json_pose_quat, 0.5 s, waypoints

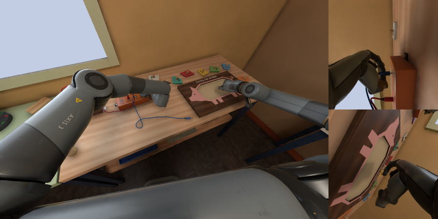R 607 -526 117, 69 -61 -40, 54 79 -28, 28, tips 17 16 108, 27 77 109, 6 44 75, -13 40 66. L 684 61 75, 34 79 -51, -93 22 -29, 1, tips 17 -33 107, 25 -55 108, 6 -45 63, -14 -43 56. Base. Head -9 53. Camera 123 -12 599, 59 -9 -80, -16 -99 0
{"right": {"position": [0.607, -0.526, 0.117], "rotation": [0.475, 0.172, 0.819, -0.271], "gripper": 0.028, "thumb": [0.017, 0.016, 0.108], "index": [0.027, 0.077, 0.109], "middle": [0.006, 0.044, 0.075], "ring": [-0.013, 0.040, 0.066]}, "left": {"position": [0.684, 0.061, 0.075], "rotation": [0.456, -0.594, 0.633, 0.196], "gripper": 0.001, "thumb": [0.017, -0.033, 0.107], "index": [0.025, -0.055, 0.108], "middle": [0.006, -0.045, 0.063], "ring": [-0.014, -0.043, 0.056]}, "base": [0.000, 0.000, 0.000], "head": [-0.157, 0.932]}

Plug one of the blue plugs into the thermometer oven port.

{"right": {"middle": [0.006, 0.043, 0.075]}, "left": {"position": [0.683, 0.063, 0.056], "rotation": [0.444, -0.600, 0.638, 0.191], "gripper": 0.000, "thumb": [0.019, -0.045, 0.102], "index": [0.024, -0.045, 0.102], "ring": [-0.013, -0.043, 0.057]}}
